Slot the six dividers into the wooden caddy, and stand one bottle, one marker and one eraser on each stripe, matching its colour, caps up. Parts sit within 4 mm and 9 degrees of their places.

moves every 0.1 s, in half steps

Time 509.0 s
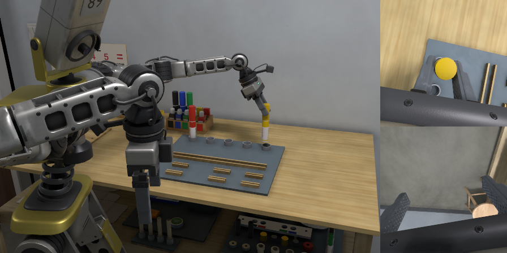C523 R480605406500600500505500600110e416563375 L566639605547587483465500406026e470600614

L440456558
L429466569500502500500
L428474571
L427478573
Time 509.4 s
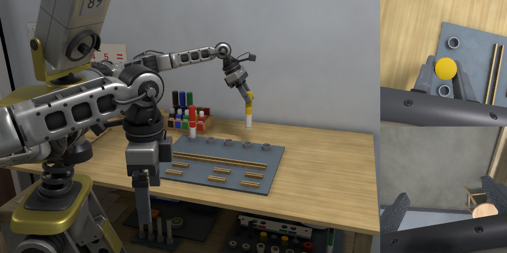C523 R480605406500600500505500600110e416563375 L553633618547587483464500407026e456596623

L427480573
L424480574
L425480572
L427480573
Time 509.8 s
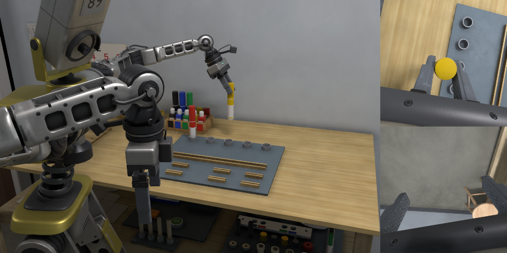C523 R480605406500600500505500600110e416563375 L535628635547587482464500407026e442592628

L427482573
L426480575500502500500
L426480575
L424486574
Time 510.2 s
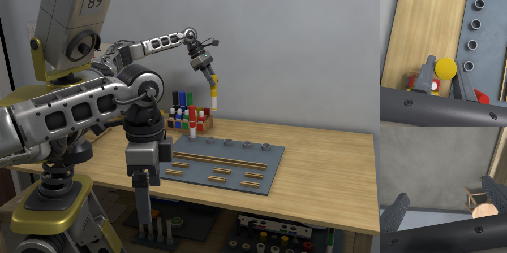C523 R480605406500600500505500600110e416563375 L519624651546587482463500407026e431587630

L427492573
L429504569
L438520561
L460540539
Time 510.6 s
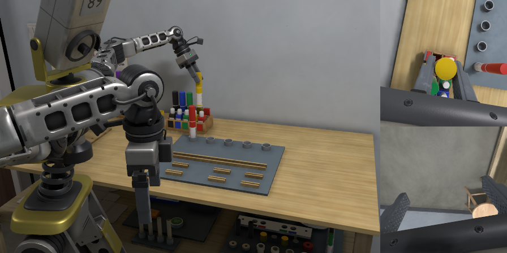C523 R480605406500600500505500600110e416563375 L505626665546587482463500407026e424584630

L483552518e494510503
L494546506e497510501
L500528500e500502500
L498514499
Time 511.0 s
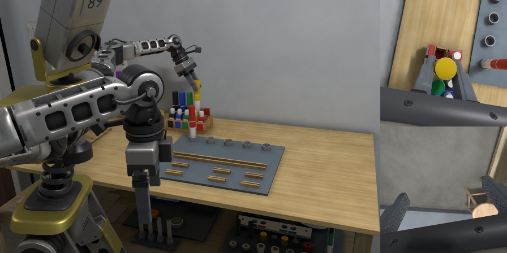C523 R480605406500600500505500600110e416563375 L504634666546587482463500407026e423585630

hold
hold
hold
L502504501
L502508501
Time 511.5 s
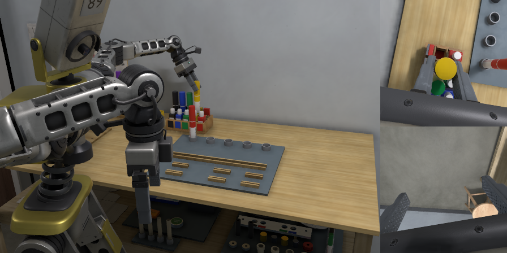C523 R480605406500600500505500600110e416563375 L504635666546587482463500407026e423585630

L500512500
L500510500
L500510500
L500514500
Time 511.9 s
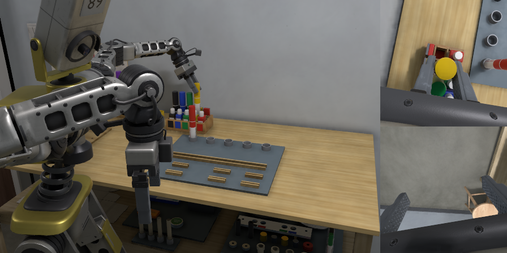C523 R480605406500600500505500600110e416563375 L504638666546587482463500407026e423586630

L500518500
L500522500
L500526500
L500530500
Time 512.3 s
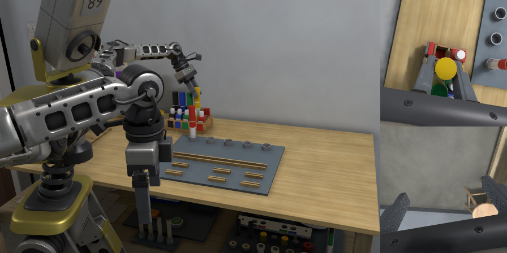C523 R480605406500600500505500600110e416563375 L504643666546587482463500407026e424586630

L500530500
L500526500
L498518499
L500512500
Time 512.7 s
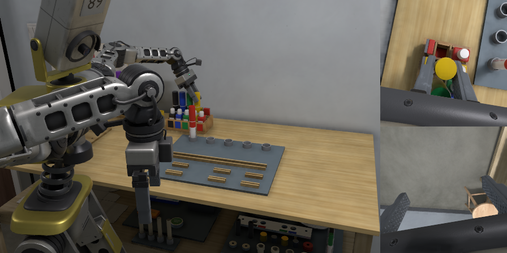C523 R480605406500600500505500600110e416563375 L504648666546587482463500407026e425587630

hold
hold
hold
L498500499502500501510
L500500500502500501508
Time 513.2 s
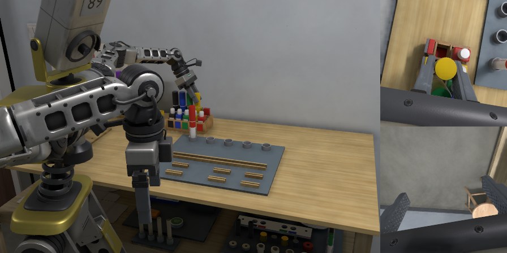C523 R480605406500600500505500600110e416563375 L504648666546587482463500407026e425587630

L500500500
hold
hold
hold
hold
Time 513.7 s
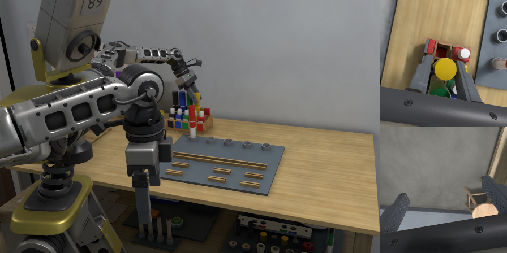C523 R480605406500600500505500600110e416563375 L504648666546587482463500407034e425587630

L500488500
L500474500
L500460500
L500450500
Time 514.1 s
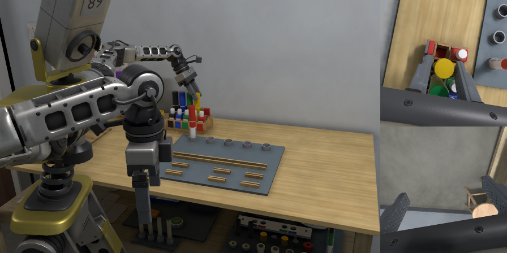C523 R480605406500600500505500600110e416563375 L504643666546587482463501407034e424586630

L498444496501500505500
L495442488505500512504
L493448461507500520500
L487458432510500527505
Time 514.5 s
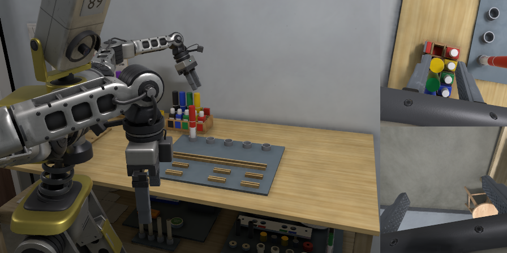C523 R480605406500600500505500600110e416563375 L503633664541590485463501407038e422584630

L485478412512498530500
L484496405511498532500e491498499
L485510403509498531500
L487514408509500528500
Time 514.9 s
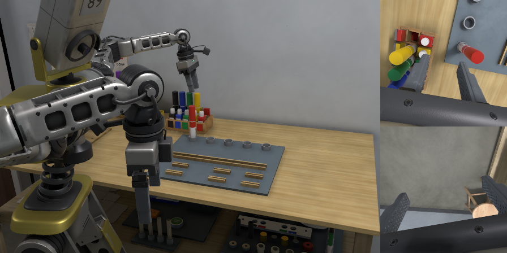C523 R480605406500600500505500600110e416563375 L500629643517598494465501406043e420583630

L486518422508500526500
L490520438507500520500
L495520462504500514500
L497518482501500510500
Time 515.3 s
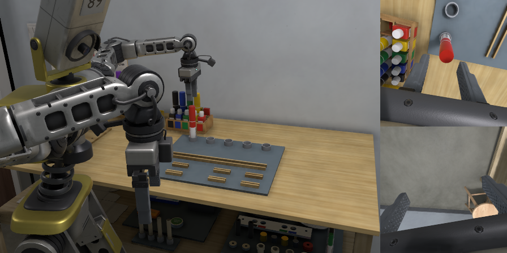C523 R480605406500600500505500600110e416563375 L498633630502600500465501406043e424584630

L497510494
hold
L500500500
hold
L500502500
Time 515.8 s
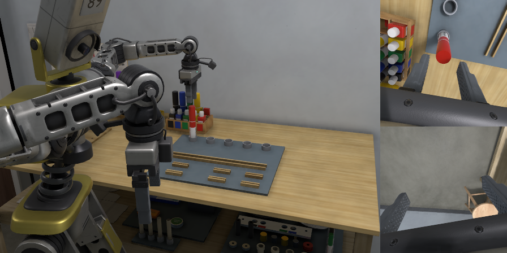C523 R480605406500600500505500600110e416563375 L497634629500600500465500406043e425585630

L500508500
L500518500
L500528500
L500536500
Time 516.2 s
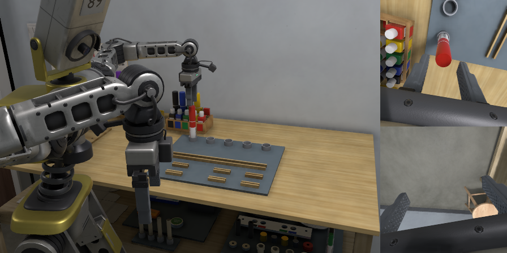C523 R480605406500600500505500600110e416563375 L497638629500600500465500406043e425585630

L500540500
L500540500
L498536499
L500528500
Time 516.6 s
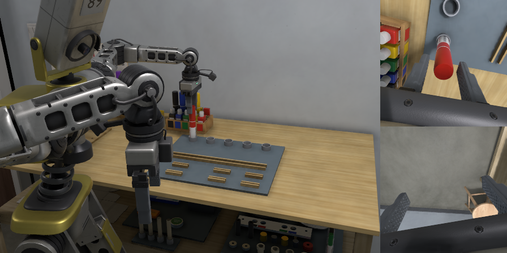C523 R480605406500600500505500600110e416563375 L497645629500600500465500406043e425585630

L500522500
L500516500
hold
L500502500
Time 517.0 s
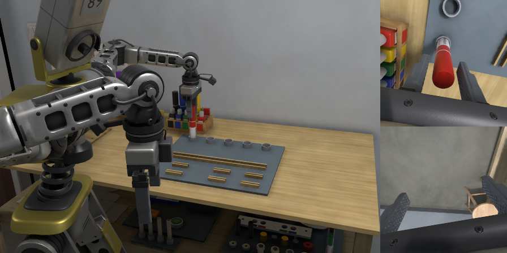C523 R480605406500600500505500600110e416563375 L497650629500600500465500406043e426585630

L502500501501500498474
hold
hold
hold
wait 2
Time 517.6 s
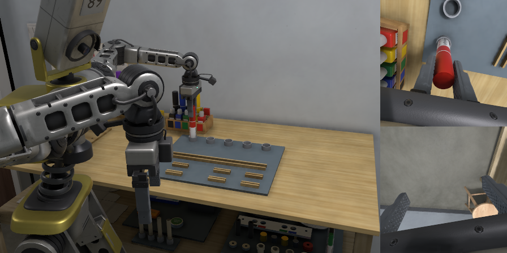C523 R480605406500600500505500600110e416563375 L497650629500600500465500406026e425585630

L500488500
L500472500
L499454502
L501438505
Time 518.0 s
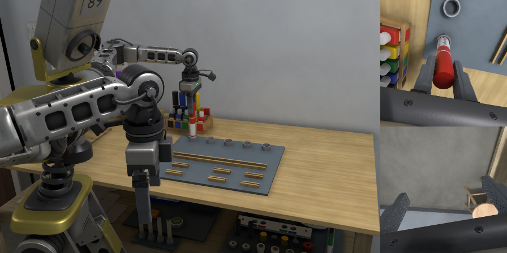C523 R480605406500600500505500600110e416563375 L497646629501600500465500406026e425584630

L507422520
L515416537
L524428561
L532444579502502501500
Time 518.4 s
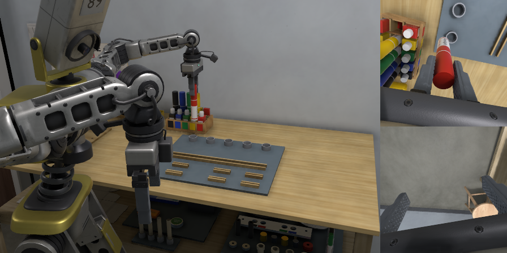C523 R480605406500600500505500600110e416563375 L500628637501600500465500406026e429586630

L537466591
L538484597
L537506594
L533526582503502499500
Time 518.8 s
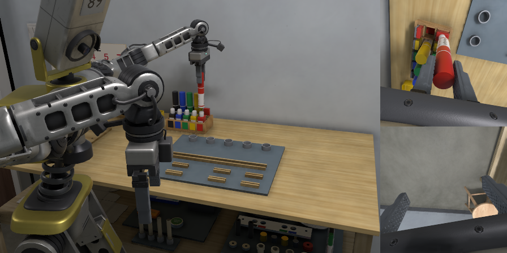C523 R480605406500600500505500600110e416563375 L508624657500600499464499407026e446592627

L520546553
L508556526
L502548508
L501530503
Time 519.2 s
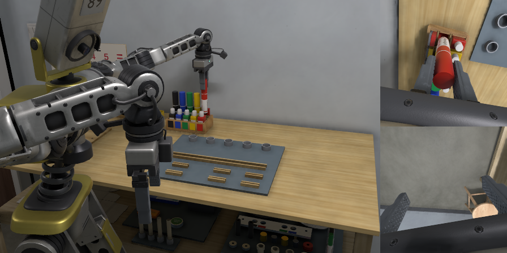C523 R480605406500600500505500600110e416563375 L510634664500600500463500407026e451594625

L500514500
hold
hold
hold
L500504500
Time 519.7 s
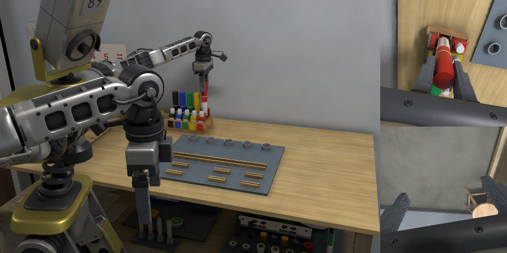C523 R480605406500600500505500600110e416563375 L510636664500600501463501407026e451594625

L500508500
L500510500
L502510501
L500512500
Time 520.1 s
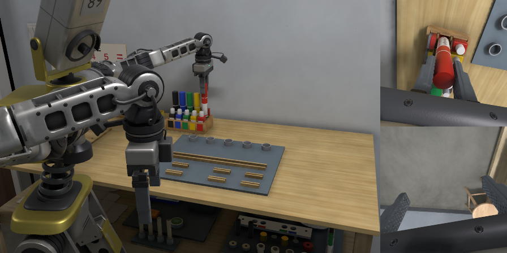C523 R480605406500600500505500600110e416563375 L511637664501600501463501407026e450595625

L500514500
L499516502
L500522500
L500528500
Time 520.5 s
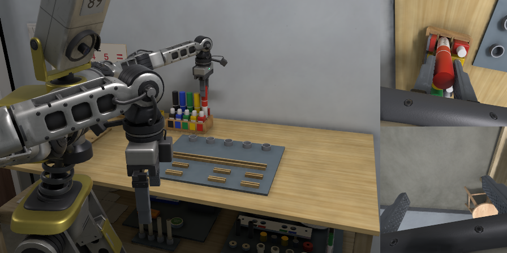C523 R480605406500600500505500600110e416563375 L511641664500600501463501407026e450596625

L500530500
L500528500
L500524500
L500518500
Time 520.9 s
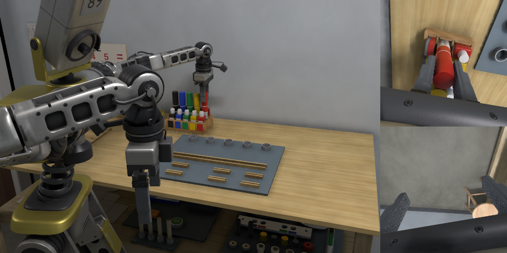C523 R480605406500600500505500600110e416563375 L511647664500600501463501407026e449597625

L500512500
hold
hold
hold
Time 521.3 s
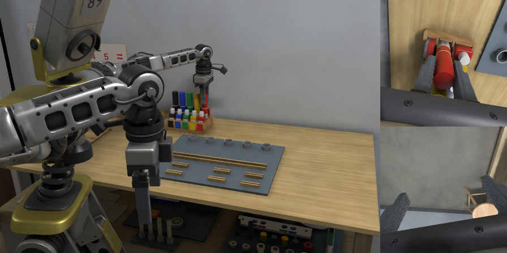C523 R480605406500600500505500600110e416563375 L511649664500600501463501407026e449598625

L500500500500500500510
L500500500500500500508
hold
hold
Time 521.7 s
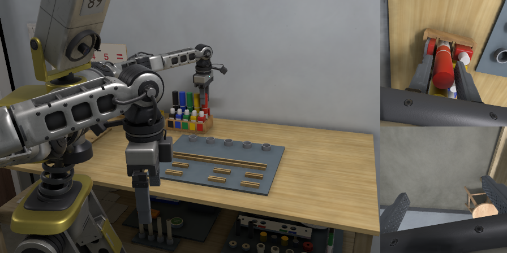C523 R480605406500600500505500600110e416563375 L511649664500600501463501407034e449598625

hold
hold
hold
L500488500
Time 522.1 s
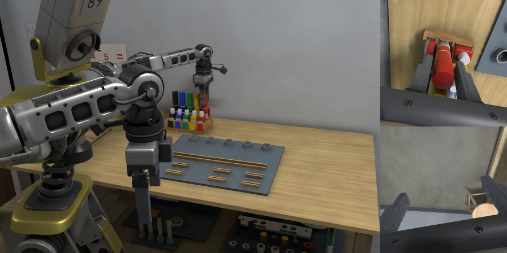C523 R480605406500600500505500600110e416563375 L511649664500600501463501407034e449598625

L500472500
L500458500
L499448497
L499440490499504502500
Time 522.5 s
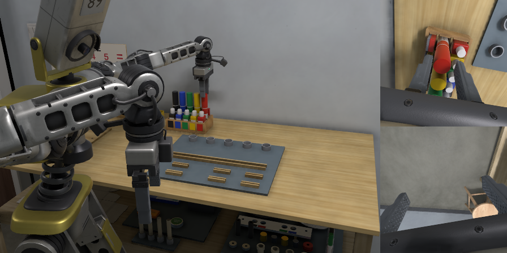C523 R480605406500600500505500600110e416563375 L510639663500600501463501407034e450596625

L500436477499510502539
L499442446500514500500
L498452417500516500540
L496468400498516499536
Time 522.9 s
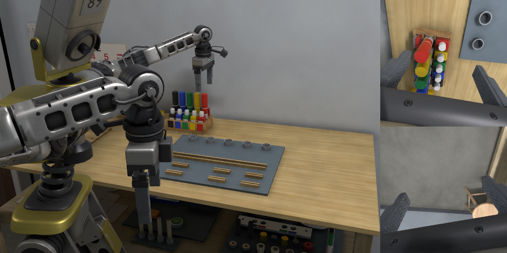C523 R480605406500600500505500600110e416563375 L510627650500600501453501412107e446593627

L497482396497516501516
L496490393499518502500
L497494391499518502500
L497496391497516501500
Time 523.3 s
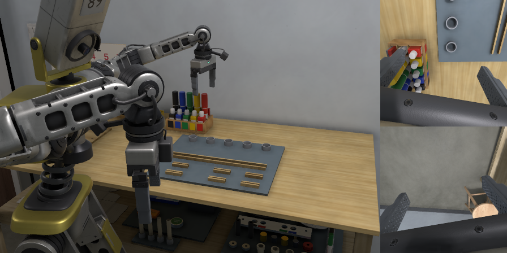C523 R480605406500600500505500600110e416563375 L509625628500600501442501418110e441592628

L497498396497516501500
L497498410498514499500
L500498426498512499500e514500499
L500500449497508501500
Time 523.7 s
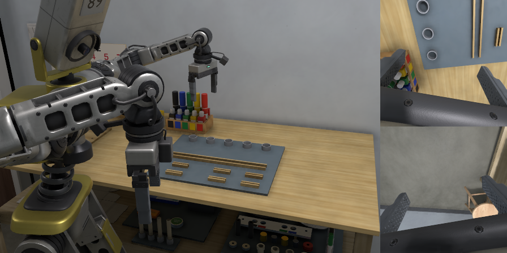C523 R480605406500600500505500600110e416563375 L509624610501600500434501424110e442592628

L499500469499506502500
L499500486
hold
hold
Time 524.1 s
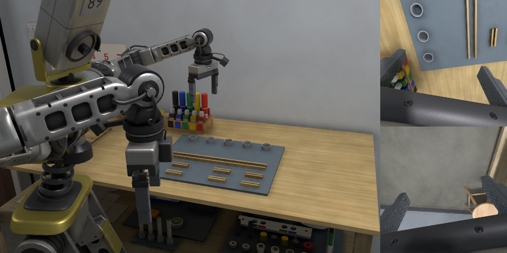C523 R480605406500600500505500600110e416563375 L509624607500600500433500426110e444593628

hold
hold
hold
hold
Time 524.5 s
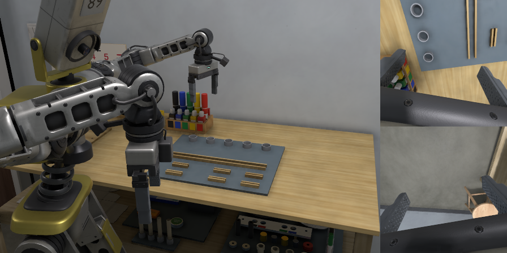C523 R480605406500600500505500600110e416563375 L509624607500600500433500426110e444593628

hold
hold
hold
hold
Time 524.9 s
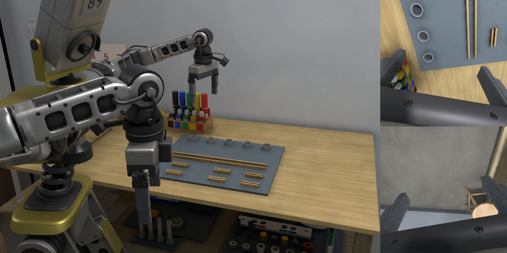C523 R480605406500600500505500600110e416563375 L509624607500600500433500426110e444593628

done
